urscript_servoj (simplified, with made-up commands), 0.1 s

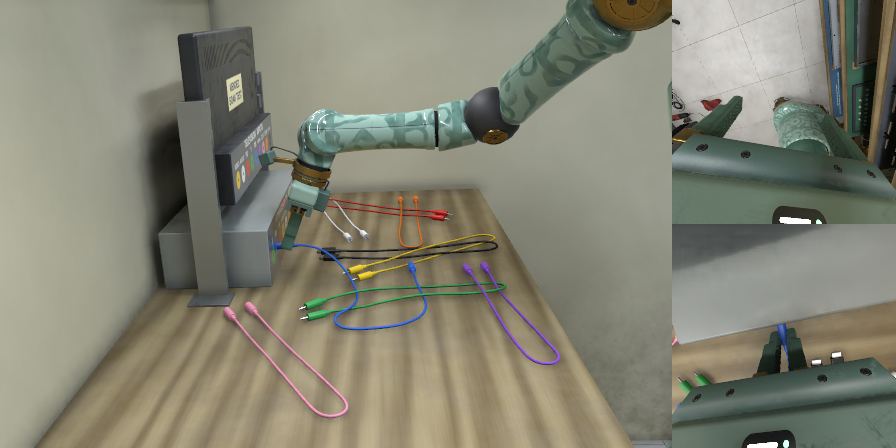R joints -24 40 64 65 69 -80 19, 102 -792 834, 18 -31 -93, -86 -50 0, 11. L joints 29 -13 12 98 55 -164 58, 461 244 885, 0 0 -100, 0 -100 0, 110. Torso joints 372. Base. Camera 1008 -89 1230, -79 -52 -31, -54 84 -5
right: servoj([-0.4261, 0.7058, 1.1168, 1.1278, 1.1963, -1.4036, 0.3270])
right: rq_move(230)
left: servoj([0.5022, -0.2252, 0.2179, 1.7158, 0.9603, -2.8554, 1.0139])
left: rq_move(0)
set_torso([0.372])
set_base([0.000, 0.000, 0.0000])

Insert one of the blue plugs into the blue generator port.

right: servoj([-0.4191, 0.7092, 1.1145, 1.1174, 1.1776, -1.3744, 0.3182])
right: rq_move(255)
left: servoj([0.5028, -0.2278, 0.2153, 1.7155, 0.9575, -2.8563, 1.0165])
